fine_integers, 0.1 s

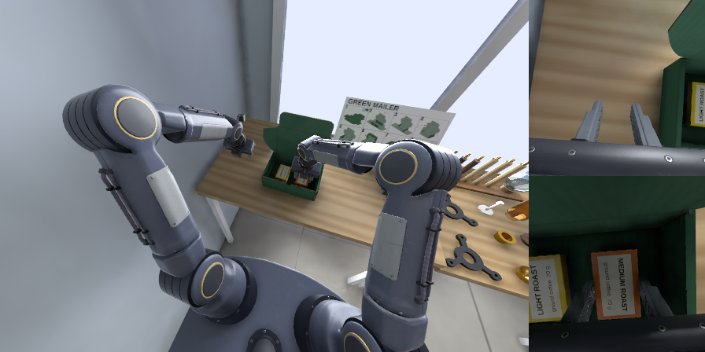R 553 15 819, 21 -1 -98, -3 -100 0, 54. L 537 280 900, 43 1 -90, 1 -100 0, 35. Base. Camera 44 25 1446, 58 20 -79, 32 -95 0
55286,1504,81880,31204,-401,3247,5447,53651,28022,90038,-30604,-153,-6869,3485,0,0,0

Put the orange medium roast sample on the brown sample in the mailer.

55325,1491,81826,31221,-377,3259,7447,53656,28014,90036,-30600,-151,-6872,3485,1,0,0
